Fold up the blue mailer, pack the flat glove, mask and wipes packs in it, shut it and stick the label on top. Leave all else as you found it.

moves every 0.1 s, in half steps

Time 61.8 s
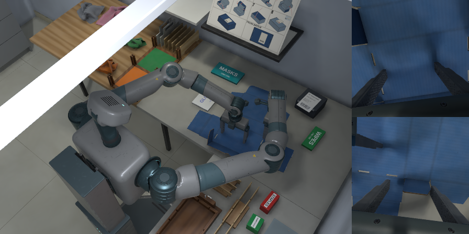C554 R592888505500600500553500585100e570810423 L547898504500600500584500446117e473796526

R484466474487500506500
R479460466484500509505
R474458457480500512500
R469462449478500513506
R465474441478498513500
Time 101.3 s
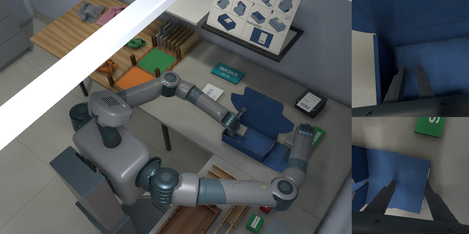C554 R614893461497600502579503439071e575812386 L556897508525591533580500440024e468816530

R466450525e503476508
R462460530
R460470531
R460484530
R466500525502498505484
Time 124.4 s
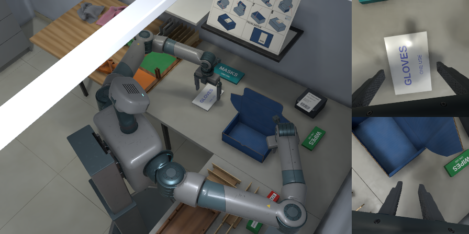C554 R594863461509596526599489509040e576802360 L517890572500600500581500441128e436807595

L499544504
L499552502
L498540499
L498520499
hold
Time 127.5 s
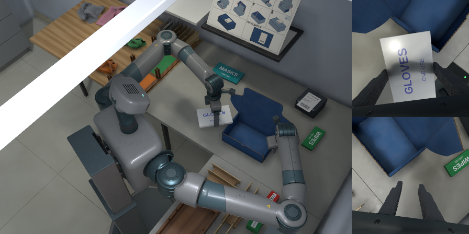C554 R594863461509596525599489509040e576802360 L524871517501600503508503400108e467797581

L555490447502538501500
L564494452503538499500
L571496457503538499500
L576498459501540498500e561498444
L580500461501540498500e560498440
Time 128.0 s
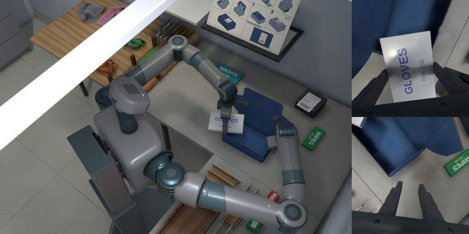C554 R594863461509596525599489509040e576802360 L539871507501600504479504402108e481796569

L586504463503542499500
L593508461503542497500
L600506460503544497500
L602510459503546497500
L599512462503544497500
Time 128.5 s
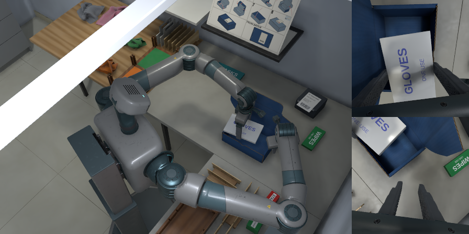C554 R594863461509596526599489509040e576802360 L560873498503600505448506415108e494797554

L570510474501530496500
L536504486501516498500
hold
hold
hold
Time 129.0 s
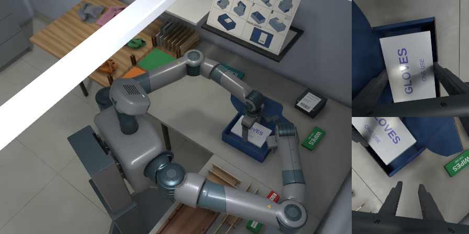C554 R594863461509596526599488509040e576802360 L567874495504600505439507421108e499799546

hold
hold
L498516506
L499536513e501518498
L499560513
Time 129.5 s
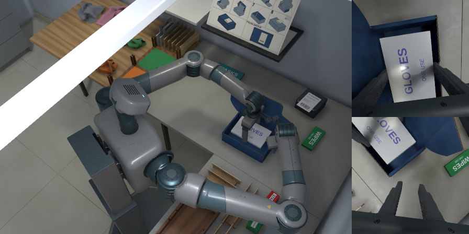C554 R594863461509596526599489509040e576802360 L567878496504600505440506421108e499800546

L501572509
L499582504
L499582502
L497570501
L497552501
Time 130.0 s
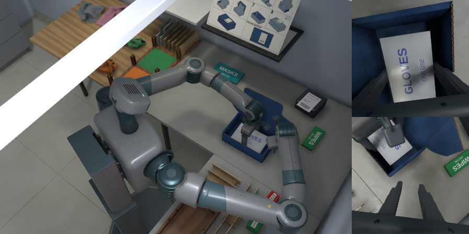C554 R594863461509596526599489509040e576802360 L568895497504600505440506421108e498810545

L497528501
L496512500501500498510
L497502501501500498506
hold
hold
L499494502
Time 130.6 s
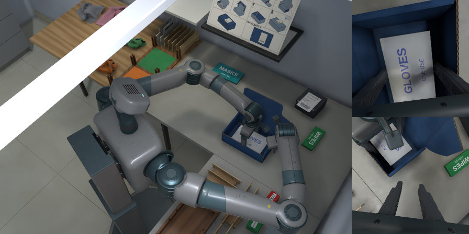C554 R594863461509596526599489509040e576802360 L568897497504600505439506421114e498813544

L499464502e504476500
L497428501e505454504
L487398499500498500500e499436514
L474392501498494499500
L450408508494488500500
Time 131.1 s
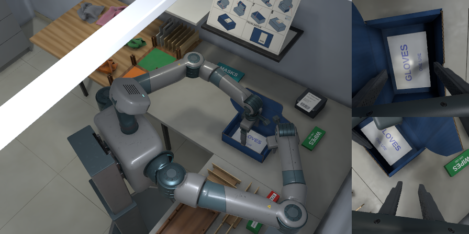C554 R594863461509596526599489509040e576802360 L566881497505600505441507419114e498803547

L429432522492480499503
L407460534490476498500
L394478544488472497500
L391488554487472495500
L394492561487474490504e395510603
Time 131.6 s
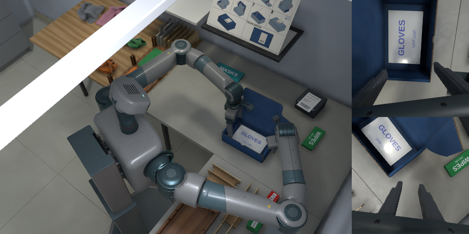C554 R594863461509596526599489509040e576802360 L546874506508600498457502410114e484800566

L404498574486478486500e380512603
L414502587488482482500e369514599
L435510599490488477500e358524593
L457512610491496473500e354532580
L479516614492502471500e360532565
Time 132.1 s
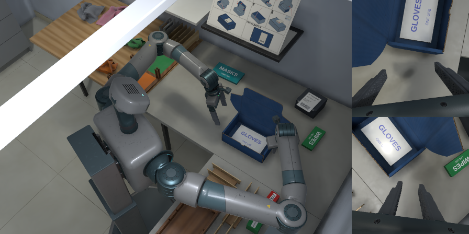C554 R594863461509596526599489509040e576802360 L532875526524597491466500406118e455803588

L494520618493506469503e363534553
L507522619495508468500
L514522622495510468500
L521522622495512470500
L523522623494512472500
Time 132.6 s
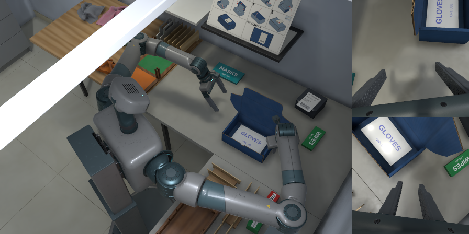C554 R594863461509596526599489509040e576802360 L535880552544588483460503408121e429810597

L524522624495512474500
L526520624494510476504
L526520624495508479500
L526522626494506483500
L526520626494502487500e511526494
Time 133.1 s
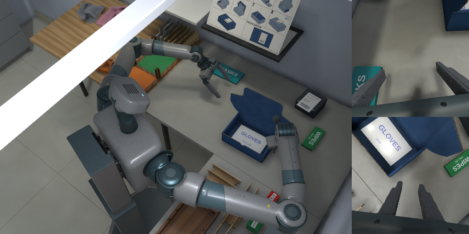C554 R594863461509596526599488509040e576802360 L541885580556579475454505411125e419817597

L527516627495500490500
L527510627496496494500
L525508628494494498500
L524502630494490500500
L521498622495490502500
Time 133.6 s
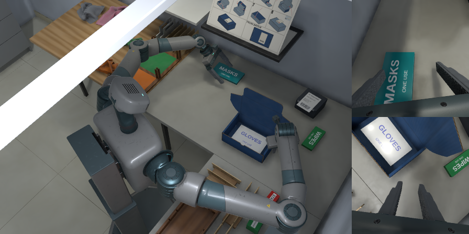C554 R594863461509596525599488509040e576802360 L547888608559576473457501410125e427822595

L514496585
L507496542499496502500
hold
hold
hold
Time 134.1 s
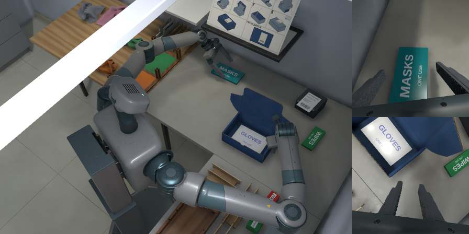C554 R594863461509596525599488509040e576802360 L549888616559577474459500409125e435823593

hold
hold
hold
L498496495
hold
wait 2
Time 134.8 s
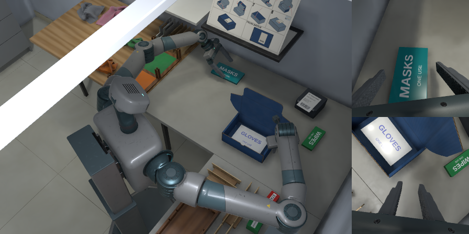C554 R594863461509596525599489509040e576802360 L549887616559577474460500409125e434822593

L498498499
hold
L500504500
L502518501500502500500
L501536503500502500494
L501550503e530524484
L498548499
